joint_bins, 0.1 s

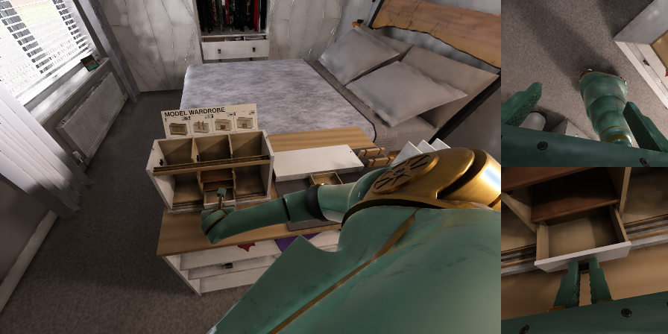R joints 28 30 -66 91 17 -95 128, 466 -241 838, 61 -40 -69, -55 -83 0, 13. L joints 92 61 -85 120 129 -114 97, 390 269 1133, 0 0 -100, 0 -100 0, 110. Torso joints 444. Base. Head -43 46. Camera 94 -55 1482, 51 -47 -72, -68 -73 0

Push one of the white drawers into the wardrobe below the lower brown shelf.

133 128 129 120 129 136 122 0 128 128 128 128 128 128 128 255 128 128 128 128 128 128
